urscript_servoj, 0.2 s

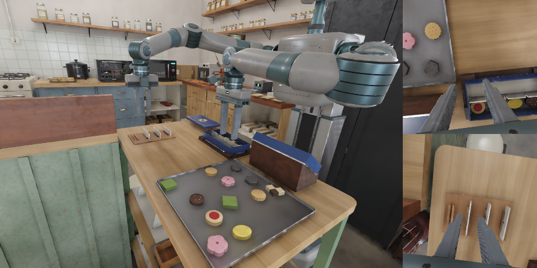R joints 106 27 -124 66 114 -72 119, 755 -267 112, 0 0 -100, -100 -4 0, 30. L joints 82 26 -83 113 85 -96 91, 526 64 97, 0 0 -100, 9 -100 0, 51. Torso joints 681. Base. Camera 950 603 345, -47 -81 -35, -87 48 5
servoj([1.8417, 0.4661, -2.1656, 1.1489, 1.9975, -1.2593, 2.0731]) # right
rq_move(195) # right
servoj([1.4379, 0.4502, -1.4505, 1.9693, 1.4816, -1.6719, 1.5924]) # left
rq_move(154) # left
set_torso([0.681])
set_base([0.000, 0.000, 0.0000])

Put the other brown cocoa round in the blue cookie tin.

servoj([1.4492, 0.5275, -1.4449, 1.8274, 1.4756, -1.6558, 1.4089]) # left
set_base([0.000, 0.000, 0.0003])
